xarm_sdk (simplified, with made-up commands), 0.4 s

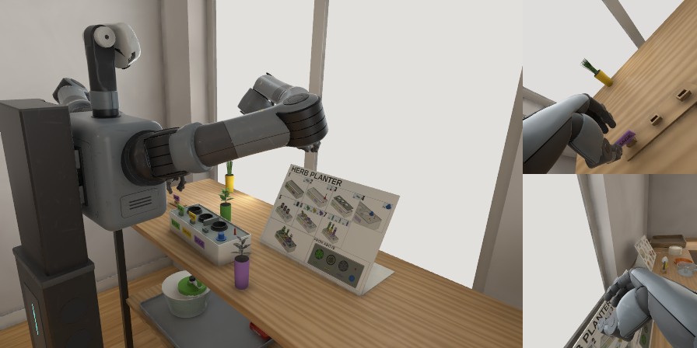R 572 -233 372, 70 10 -71, 14 -99 0, 30, tips 17 24 124, 26 70 125, 6 70 125, -13 40 67. L 508 408 73, 9 17 -98, -100 4 -9, 28, tips 17 -23 124, 25 -68 125, 6 -68 125, -13 -40 67. Camera -349 -885 616, 71 65 -29, 68 -73 3
right.set_servo_cartesian([571.9, -233.1, 371.7, 179.8, -44.8, 8.4])
right.set_gripper_position(264)
right.move_thumb(16.8, 23.5, 123.8)
right.move_index(25.6, 70.0, 124.7)
right.move_middle(5.6, 69.7, 124.5)
right.move_ring(-13.1, 40.5, 66.7)
left.set_servo_cartesian([508.5, 407.7, 73.2, -175.0, 9.8, -91.5])
left.set_gripper_position(252)
left.move_thumb(17.0, -23.2, 123.5)
left.move_index(25.4, -68.0, 124.7)
left.move_middle(5.6, -68.4, 124.7)
left.move_ring(-13.1, -40.3, 67.3)

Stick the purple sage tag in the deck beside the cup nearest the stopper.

right.set_servo_cartesian([571.7, -232.8, 371.6, 179.7, -44.8, 8.4])
right.set_gripper_position(267)
right.move_thumb(16.8, 23.6, 123.8)
right.move_index(25.5, 69.9, 124.7)
right.move_middle(5.6, 70.4, 124.6)
right.move_ring(-13.2, 40.5, 66.1)
left.set_servo_cartesian([511.3, 405.9, 41.7, -174.9, 9.8, -91.4])
left.set_gripper_position(125)
left.move_thumb(17.0, -29.7, 123.6)
left.move_index(24.1, -58.5, 124.8)
left.move_middle(5.6, -60.2, 124.8)
left.move_ring(-13.1, -40.3, 66.3)
